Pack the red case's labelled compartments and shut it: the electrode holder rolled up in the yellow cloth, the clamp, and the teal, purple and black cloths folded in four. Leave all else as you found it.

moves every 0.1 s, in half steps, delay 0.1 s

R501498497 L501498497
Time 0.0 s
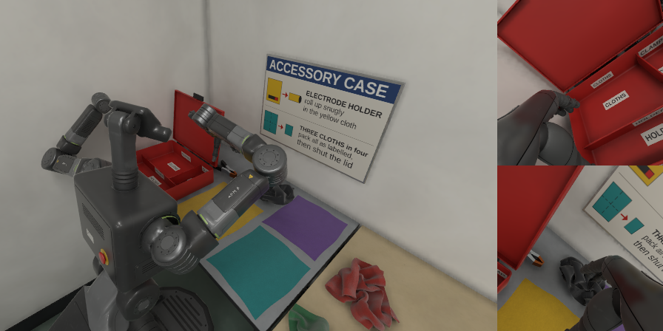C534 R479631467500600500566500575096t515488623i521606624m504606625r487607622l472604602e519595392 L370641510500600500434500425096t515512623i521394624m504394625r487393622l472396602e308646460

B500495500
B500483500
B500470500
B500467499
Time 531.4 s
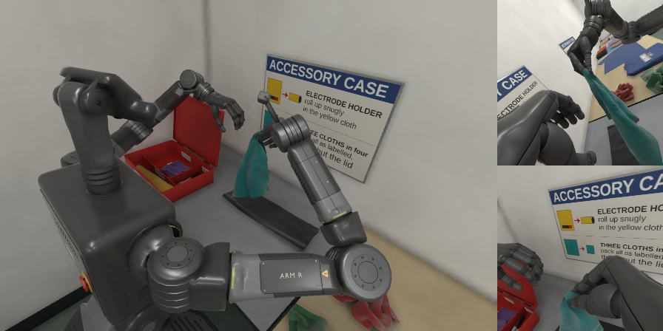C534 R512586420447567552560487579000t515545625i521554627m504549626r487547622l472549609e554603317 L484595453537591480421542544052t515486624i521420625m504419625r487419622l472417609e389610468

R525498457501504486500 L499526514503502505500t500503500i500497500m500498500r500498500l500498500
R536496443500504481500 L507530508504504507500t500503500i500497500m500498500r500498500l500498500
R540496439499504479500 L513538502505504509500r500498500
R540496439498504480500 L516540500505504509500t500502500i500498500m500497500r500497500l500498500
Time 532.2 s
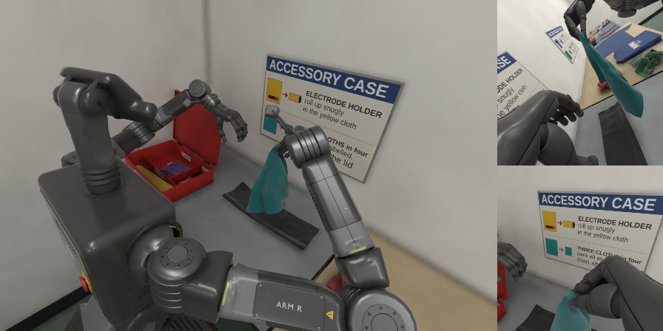C534 R528585398467577555559472575000t515545625i521554627m504549626r487547622l472549609e551601291 L488610457527595484419531550063t515492624i521414625m504414625r487413622l472411609e394614468

R538496440498504480500 L518538499505502509500
R536498443500502481500 L514534501504502507500t500502500i499498500m500499500r500499500
R527498456501502486500 L511528498503502505500
R516498469498502489500 L506520499504502502500i500499500l500498499
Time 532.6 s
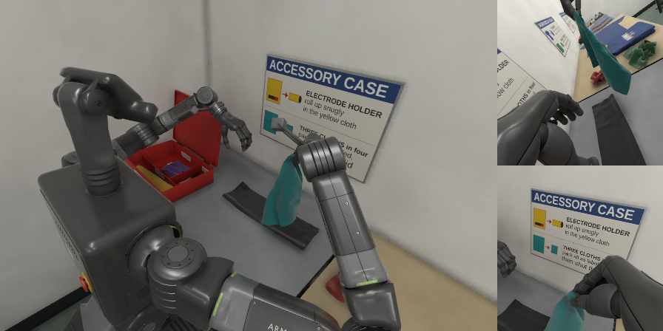C534 R535585388478581555557465574000t515545625i521554627m504549626r487547622l472549609e547601281 L491617457521597486419526552066t515494624i521413625m504412625r487412622l472412609e397615468

R505498485 L503508501
R500498496
L498498501500500500500
L497498499
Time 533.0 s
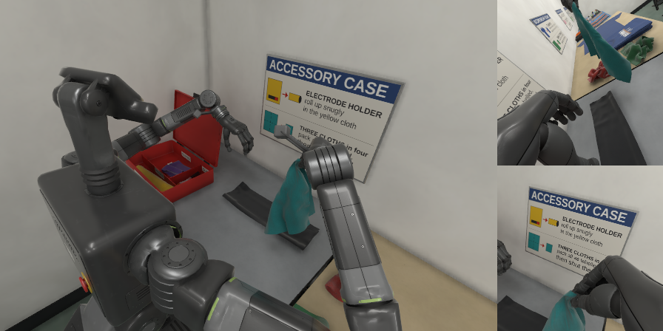C534 R538585383482582554556463574000t515545625i521554627m504549626r487547622l472549609e545601276 L493620457520597487419524553068t515495624i521412625m504412625r487412622l473413610e398615467

hold
hold
R497496499502500499500
hold
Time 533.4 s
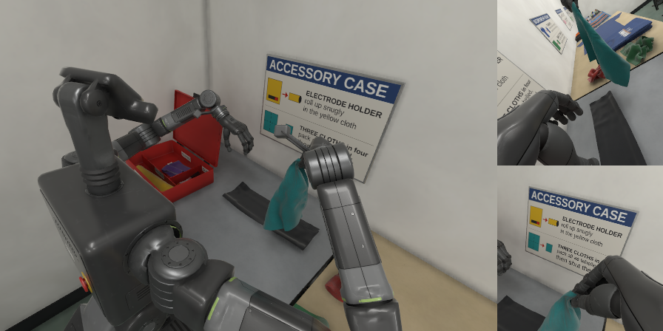C534 R538585383482582554556463574000t515545625i521554627m504549626r487547622l472549609e545601276 L493620457520597487419524553068t515495624i521412625m504412625r487412622l473413610e398615467

R497498499 L488500503500496500500
L476504507501490502500
L459510513500482504500e451498504
L446512519501476506500t500499500i500501500e434496503
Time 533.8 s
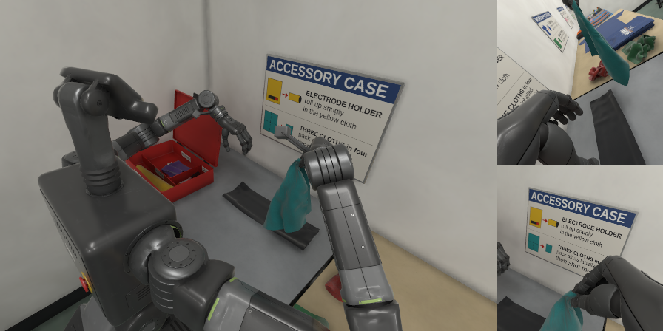C534 R538585383482582555556463574000t515545625i521554627m504549626r487547622l472549609e545601275 L490621458519597488416523550068t515495624i521412625m504412625r487412622l473413610e393616468

L435516523502472508500
L428520525502470508500l499497499
L427520526502468508500
L427520526501466509500m500501500r500501500
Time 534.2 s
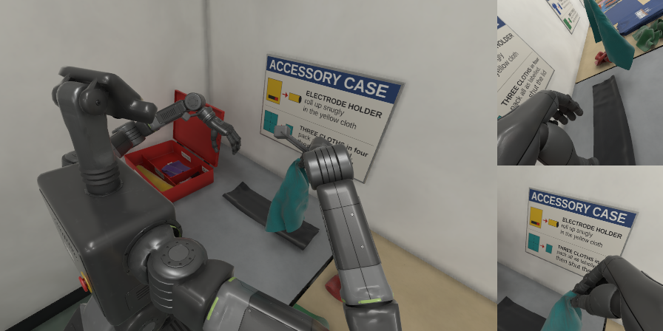C534 R538585383482582555556463574000t515545625i521554627m504549626r487547622l472549609e545601275 L478625462516598493408518534067t515494624i521412625m504412625r487412622l473413610e380616467

L427520526502466511500
L429520526503468510500t500499500i500501500
L430520528502468508500
L430522531501466509500l500498499
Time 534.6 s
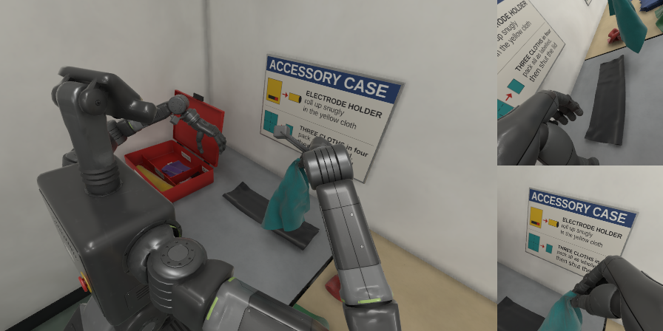C534 R538585383482582555556463574000t515545625i521554627m504549626r487547622l472549609e545601275 L461630469511599499401511508066t515494624i521413625m504413625r487412622l473413610e360614463

L434522533501466509500
L437522538500466507500t500499500i500501500m500501500r500501500
L441522542499466505500l499498499
L445524547498466504500t500499500l499495499
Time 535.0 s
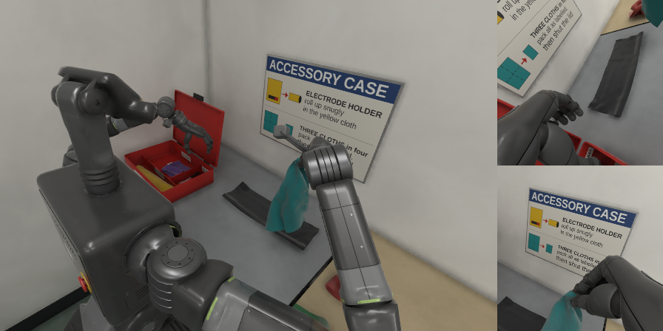C534 R538585383482582555556463574000t515545625i521554627m504549626r487547622l472549609e545601275 L447635476506600500402506483065t515493624i521414625m504413625r487413622l474415610e347611457

L445524547498466504500l499496499
L445524547499466505500t500499500i500501500l499498499
L446524546499466505500m500501500r500501500l499498499
L446524549499466505500t500499500l500499500
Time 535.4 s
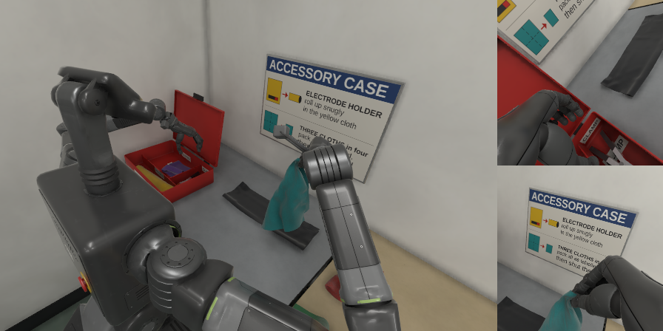C534 R538585383482582555556463574000t515545625i521554627m504549626r487547622l472549609e545601275 L436640486502600500409502459063t515492624i521415625m504414625r487413622l473414610e339608452

L446524549499466505500l499498499
L446524546498466504500t500499500i500501500l500499500
L446528546498466504500m500501500r500501500l500500499
L446530546499466505500
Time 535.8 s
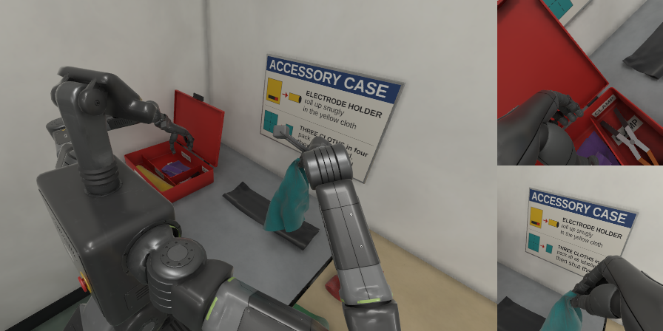C534 R538585383482582555556463574000t515545625i521554627m504549626r487547622l472549609e545601275 L424645496500600498421499438062t515492624i521415625m504415625r487414622l473413610e334605448

L453538542500468504500l500499499
L459548536499472503500l500499500
L466558530501478502500
L473564525501482502500l500501500
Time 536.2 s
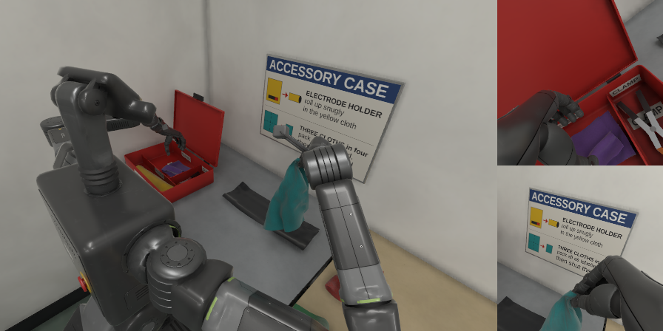C534 R538585383482582555556463574000t515545625i521554627m504549626r487547622l472549609e545601275 L414655505498600497437496423061t515491624i521416625m504415625r487415622l473412609e333604447

L478560518500486500500l500501500
L485548514500490500500
L491528508500494500500
L497512502
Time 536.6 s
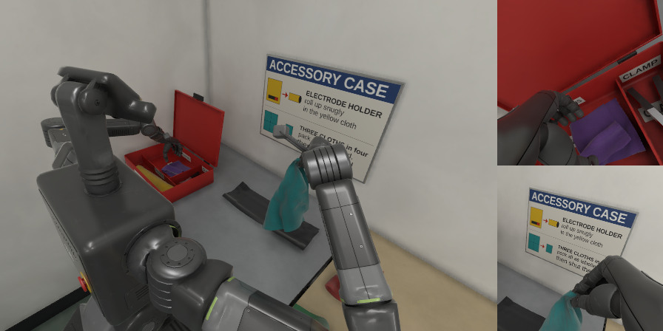C534 R538585383482582555556463574000t515545625i521554627m504549626r487547622l472549609e545601275 L410666509498600497444496417061t515491624i521416625m504415625r487415622l473413609e333606447

L500500500
hold
hold
hold
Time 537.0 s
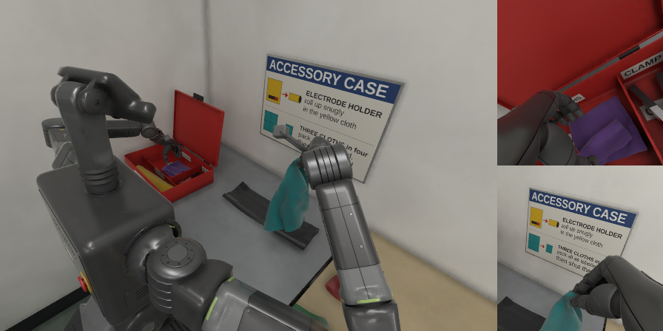C534 R538585383482582555556463574000t515545625i521554627m504549626r487547622l472549609e545601275 L410667509498600497445496417061t515491624i521416625m504415625r487415622l473413609e333605447

hold
L504498500
hold
hold
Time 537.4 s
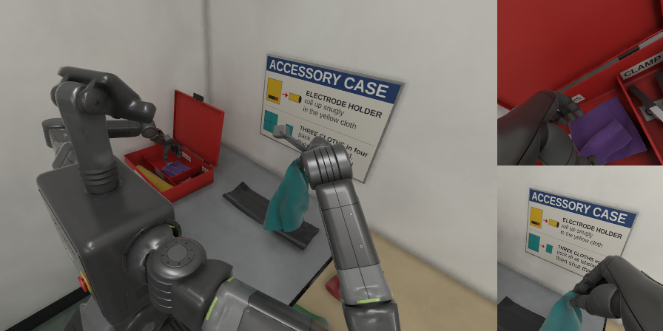C534 R538585383482582555556463574000t515545625i521554627m504549626r487547622l472549609e545601275 L410667509498600497445496417061t515491624i521416625m504415625r487415622l473413609e333606447

L503500501500498500500t500499500i500501500l500501500
L503502501t500497500r500502500l500502500
L504506500499496503500t500492500i500504500m500502500r500505500l500505500
L506514499499494503500t500495500i500504500m500505500
L511518498497490502500t500495500i500505500r500505500l500505500
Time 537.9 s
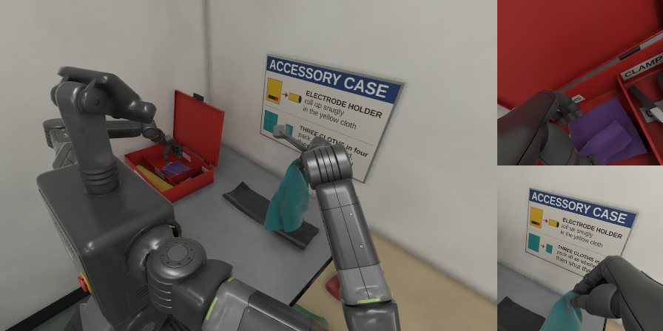C534 R538585383482582555556463574000t515545625i521554627m504549626r487547622l472549609e545601275 L411668509498600496446496416057t515488624i521417625m504416625r487417622l473416609e333606447

L511520498497490502500t500497500i500505500m500505500r500505500l500504500
L511520498497490502500t500496500i500505500m500505500r500505500l500505500
L509522499496490505500i500505500m500505500r500505500l500505500
L509522499495490503500t500497500i500505500m500505500r500505500l500505500
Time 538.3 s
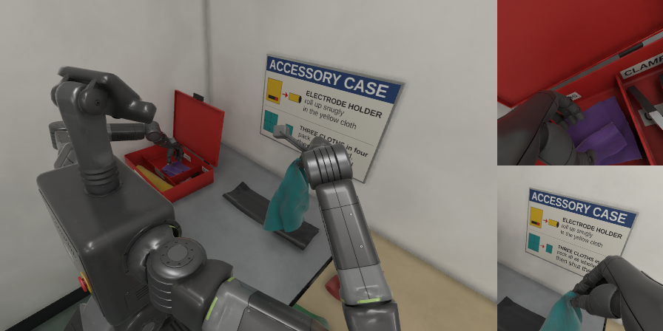C534 R538585383482582555556463574000t515545625i521554627m504549626r487547622l472549609e545601275 L413672509497600494452493413045t515483624i521423625m504422625r487423622l473422609e336609449

L511522498497492502500t500496500i500505500m500505500r500505500l500504500e512510509
L508522498498494501500i500504500m500505500e512504509
L508522498t500496500
L505522497t500498500m499500500r500501500l500501500
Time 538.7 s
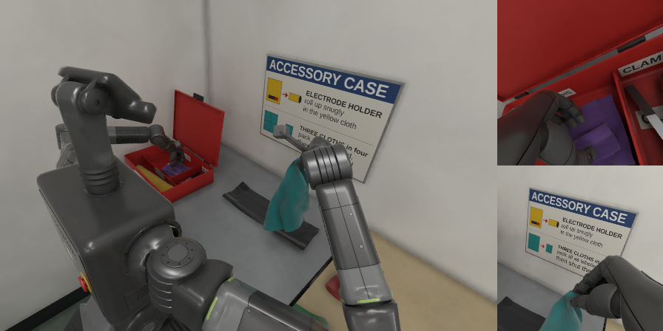C534 R538585383482582555556463574000t515545625i521554627m504549626r487547622l472549609e545601275 L414677508496599491458490410034t516479624i521430625m504429625r487429622l473427609e339612452

L502520496t500491498i500505499m500502499
L501512497t499500500i500501500m500500501
L502506499t500494499i500503499m500502500
L502500499t500503501i500498501m500500501
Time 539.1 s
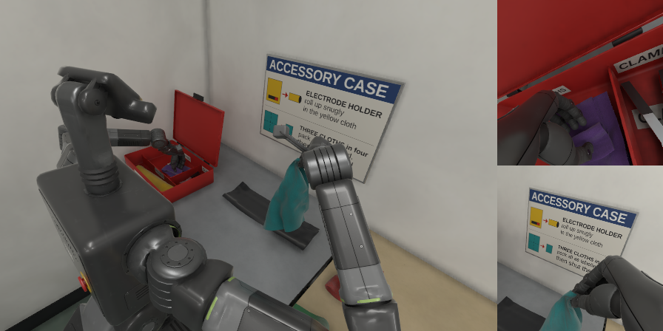C534 R538585383482582555556463574000t515545625i521554627m504549626r487547622l472549609e545601275 L415681508496600491458490410026t515473623i521433625m504430625r487430622l472428609e340613452

hold
hold
Li500499500
Lt500499500i500502500m500501500r500503500l500503500
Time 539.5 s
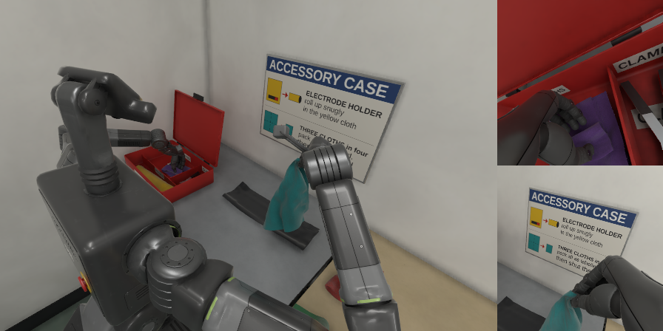C534 R538585383482582555556463574000t515545625i521554627m504549626r487547622l472549609e545601275 L415681508496600491458490410030t515476624i521431626m504430626r487430622l472428609e340613452

Lt500493499i500505499m500503499
Lt500498500i500502500m500501500l500502500
Lt500493499i500504499m500503499
Lt500500501i500501500m500502500r500502500l500502500
Lt500498500i500502500m500501500
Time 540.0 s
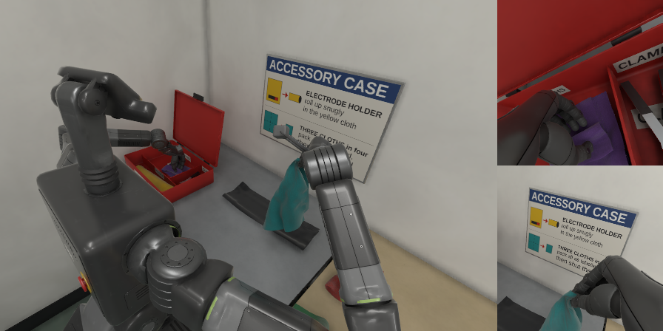C534 R538585383482582555556463574000t515545625i521554627m504549626r487547622l472549609e545601275 L415681508496600491458490410021t515470624i521435625m504433625r487433622l472431609e340613452

L501498497t500494498i500504499m500502499r500504500l500505500
L500498496t500498500i500503500m500504500
Lt500498500i500504500m500504500r500505500l500505500
L499500498i500502501m500504501
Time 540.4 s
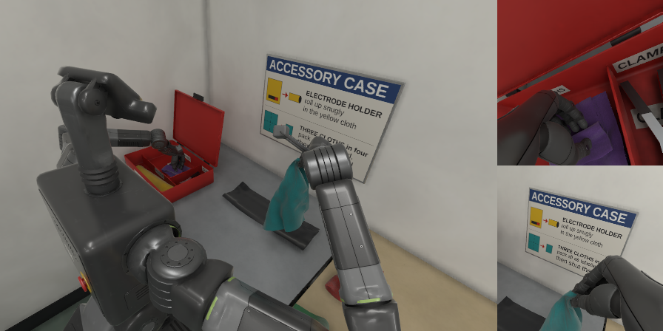C534 R538585383482582555556463574000t515545625i521554627m504549626r487547622l472549609e545601275 L415681507496600491458490410015t515467623i521438625m504436625r487436622l472435609e339613452

L499500498t500498500i500504500m500504500r500505500l500504500
L498498497t500498501m500505500
Lt500497501i500505500m500505500r500505500l500505500
L499498498t500497500i500504500m500505500r500505500l500505500
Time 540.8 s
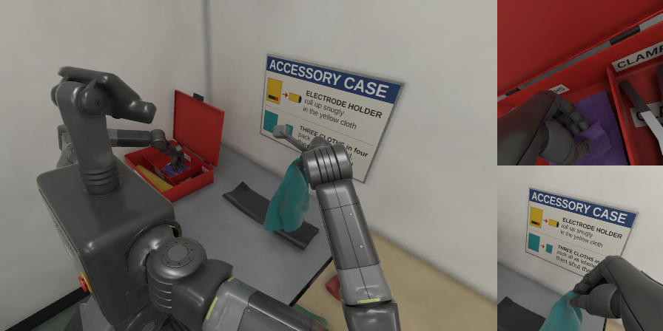C534 R538585383482582555556463574000t515545625i521554627m504549626r487547622l472549609e545601275 L415681507496600491458490410009t515466624i521443625m504442625r487442622l472440609e339613451

L499500498t500495500i500505500m500505500r500505500l500505500
Lt500495500i500505500m500505500r500505500l501505500
L501498497t500495500i500505500m500505500r500506500l501505500
Lt500494500i500506499m500505500r500506500l500505500
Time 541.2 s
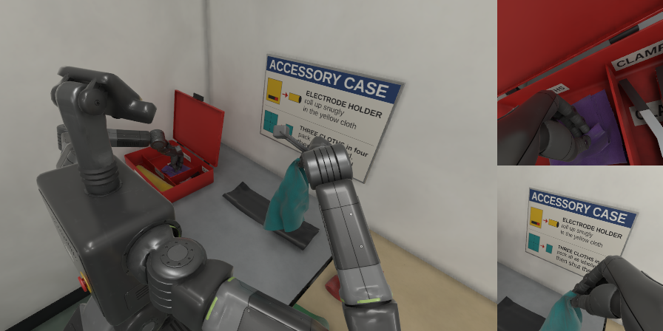C534 R538585383482582555556463574000t515545625i521554627m504549626r487547622l472549609e545601275 L414681507496600491458490410000t515462625i521447626m504447625r487448622l472446609e339612451

Lt500492499m500506499l500504500
Lt500492498m500502499
Lt501484494i499509496m501505497
Lt501477491i498513495m501507496
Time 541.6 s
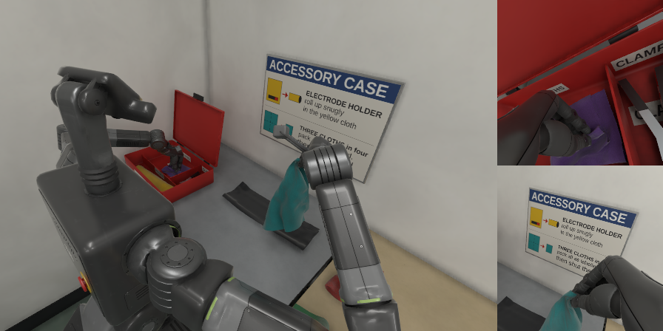C534 R538585383482582555556463574000t515545625i521554627m504549626r487547622l472549609e545601275 L415681506496600491458490410000t516462626i522448626m504450626r487453622l472451609e339612451

Lt502475490i498515494
hold
hold
L502496496
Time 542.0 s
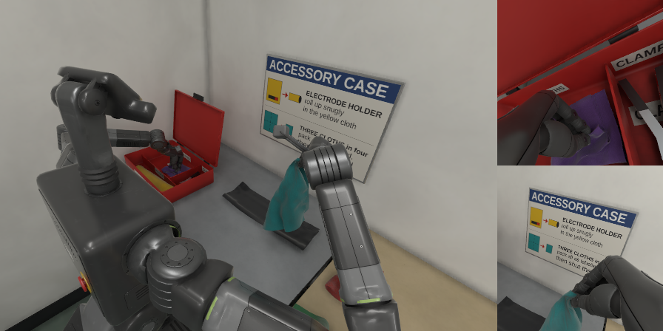C534 R538585383482582555556463574000t515545625i521554627m504549626r487547622l472549609e545601275 L415681506496600491458490410000t515460625i522449626m504451626r487453622l472451609e339612451

L504492495
L506490494
L506490491
L506490491
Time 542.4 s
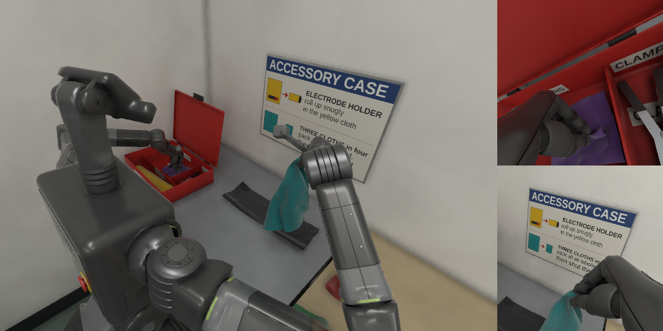C534 R538585383482582555556463574000t515545625i521554627m504549626r487547622l472549609e545601275 L415680505496600491458490410000t515460625i523449626m504451626r487453622l472451609e339612451

L506492491
L508498490
L509500488
L509502488
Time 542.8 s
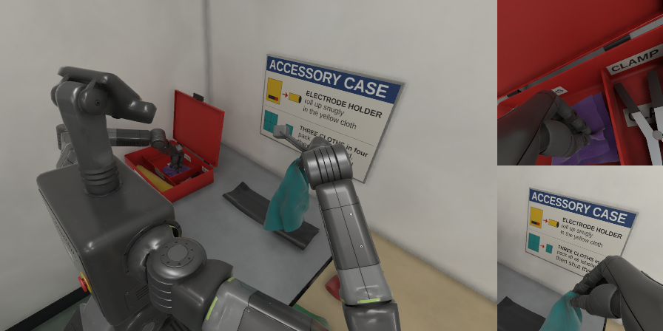C534 R538585383482582555556463574000t515545625i521554627m504549626r487547622l472549609e545601275 L417679503496600491458490410000t515460625i523449626m504451626r487453622l472451609e339612451

L505500490
L505500492
hold
hold
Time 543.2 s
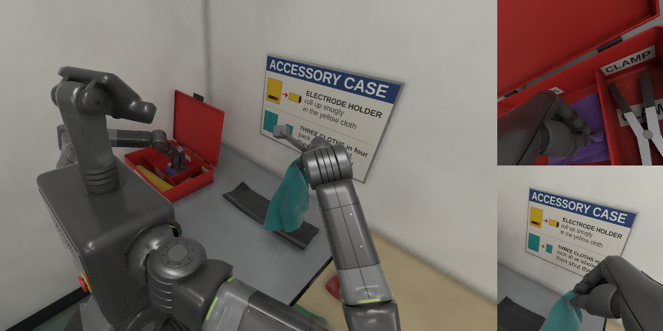C534 R538585383482582555556463574000t515545625i521554627m504549626r487547622l472549609e545601275 L418679502496600491458490410000t515460625i523449626m504451626r487453622l472451609e339612451

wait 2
Lt502481493i497511496m500504498r500498500l500498500
L500500500t501492496i498501499m500498499r500494500l500495500
Lt500501499i499493501m500493500r500494499l500493500
Lt501503499i500493500m500493500r500492500l500491500
Lt502503499i500492499m500494500r500494500l500494500
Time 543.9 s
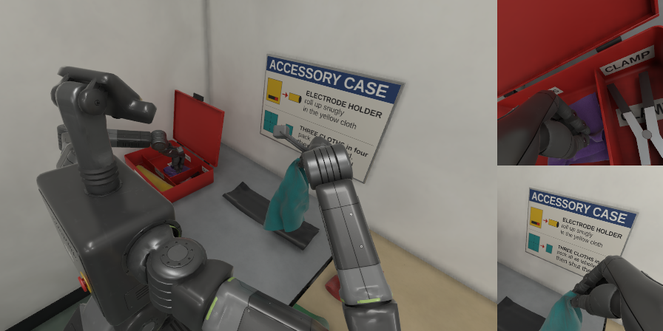C534 R538585383482582555556463574000t515545625i521554627m504549626r487547622l472549609e545601275 L418680502496600491458490410000t513461624i521449626m504448625r487449621l473447609e339613451

Lt501503500m500498500
Lt500501500i500498499
Lt500502500i500498500m500498500r500497500l500497500
Lt500502500
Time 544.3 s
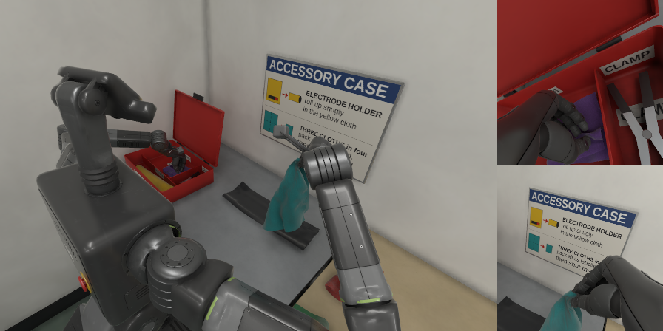C534 R538585383482582555556463574000t515545625i521554627m504549626r487547622l472549609e545601275 L418680502496600491458490410006t515464624i521442625m504443625r487443621l472441609e339613451

Lt500503500m500497500r500497500l500497500
Lt500503500i500498500m500497500r500497500l500497500
L500500500r500497500
Lt500504500i500496500m500496500r500496500l500496500
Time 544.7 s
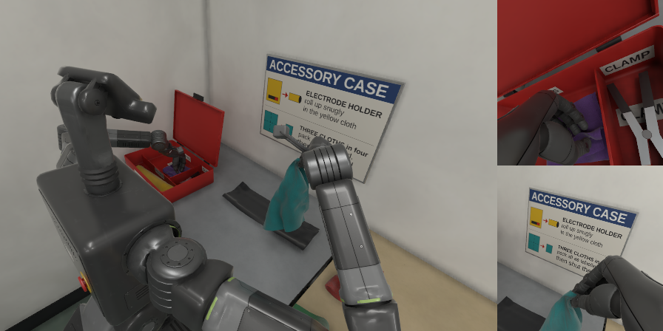C534 R538585383482582555556463574000t515545625i521554627m504549626r487547622l472549609e545601275 L418680502496600491458490410012t515467624i521440625m504439625r487439621l472437609e339613451

hold
hold
Lt500503500i500498500m500498500r500498500l500498500
L500500500i500497500m500497500r500497500l500497500
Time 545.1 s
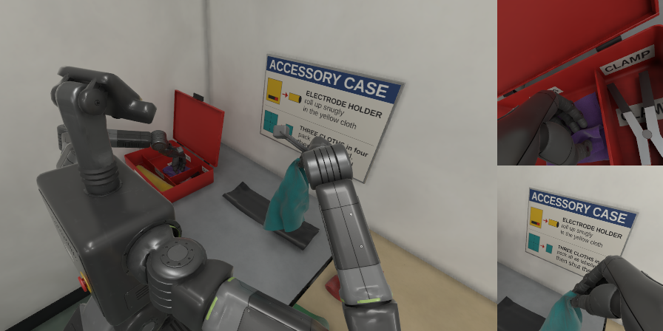C534 R538585383482582555556463574000t515545625i521554627m504549626r487547622l472549609e545601275 L418680502496600491458490410020t515470624i521436625m504436625r487435621l472433609e339613451

hold
L498500501t500504500i500496500m500496500r500496500l500496500
hold
hold
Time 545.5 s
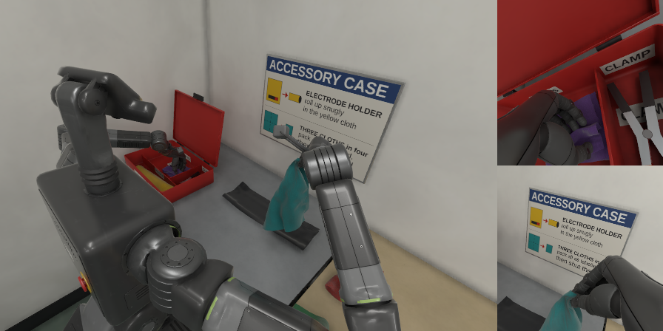C534 R538585383482582555556463574000t515545625i521554627m504549626r487547622l472549609e545601275 L418680502496600491458490410026t515474624i521432625m504432625r487432621l472429609e339613451

Lt500503500i500498500m500498500r500498500l500498500
Li500497500m500498500r500498500l500498500
Lt500503500m500498500r500498500l500498500
L500490500r500498500
L501480502i500499500m500498500r500498500l500498500
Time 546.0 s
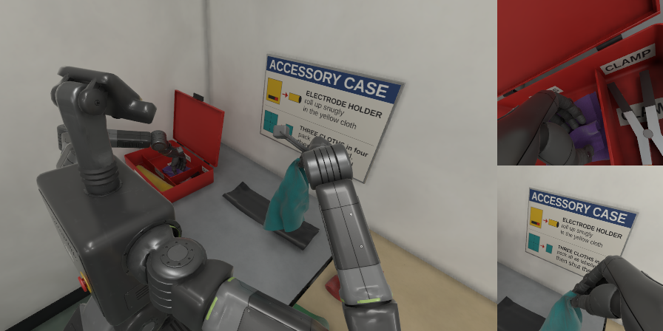C534 R538585383482582555556463574000t515545625i521554627m504549626r487547622l472549609e545601275 L418680502496600491458490410034t515478624i521429625m504429625r487429621l472427609e339612451

L501464502
L503450501t501502500i500498500m500498500r500498500l500498500
L504442500
L507442500500504500500t500503500i500498500m500498500r500498500l500498500
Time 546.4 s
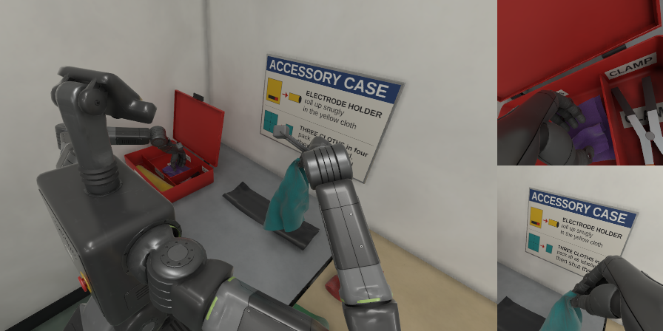C534 R538585383482582555556463574000t515545625i521554627m504549626r487547622l472549609e545601275 L418674502496600491458490410036t515479624i521428625m504427625r487427622l472425609e338611451

L511446496502510499500i500498500m500498500r500498500l500498500
L515446493503516498500t500502500i500498500m500498500r500498500l500497500
L517446490503520498500t500503500i500497500m500497500r500498500
L519444489503522498500r500498500l500498500
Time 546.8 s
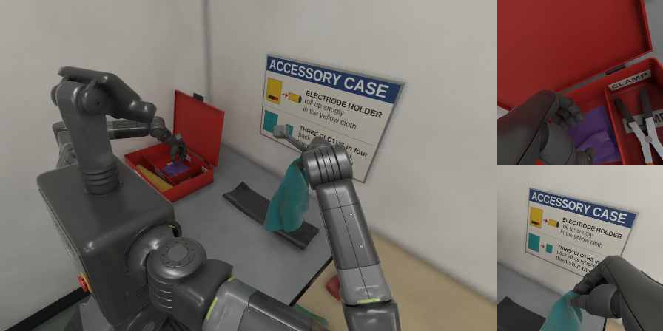C534 R538585383482582555556463574000t515545625i521554627m504549626r487547622l472549609e545601275 L420661501496600493451492413042t515481624i521425625m504425625r487424622l472422609e338609451

L521446488503522498500t500503500i500497500m500497500r500497500l500497500
L519448489503520498500
L515456491503518498500t500502500r500498500
L512466493501514497500t500501501
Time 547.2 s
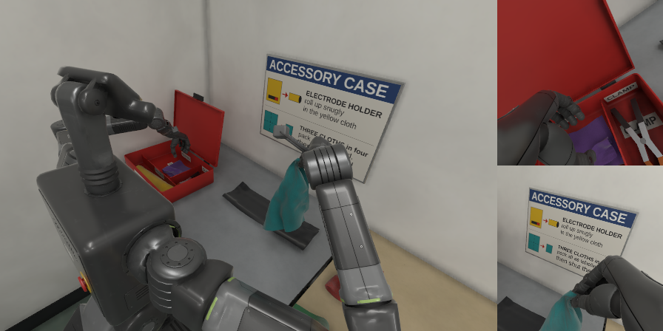C534 R538585383482582555556463574000t515545625i521554627m504549626r487547622l472549609e545601275 L424650499496600497438495422048t515484624i521422625m503421625r487421621l472419609e338608451

L507482496
L503492498500502500500
hold
hold
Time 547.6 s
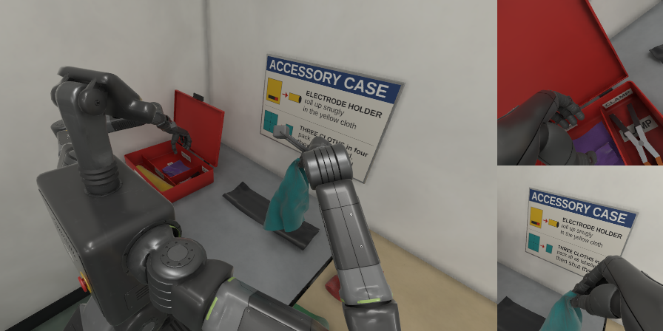C534 R538585383482582555556463574000t515545625i521554627m504549626r487547622l472549609e545601275 L425647498497600497434496425049t515485625i521421625m503421625r487420621l472419609e338607451

L500500500
hold
hold
L498500501
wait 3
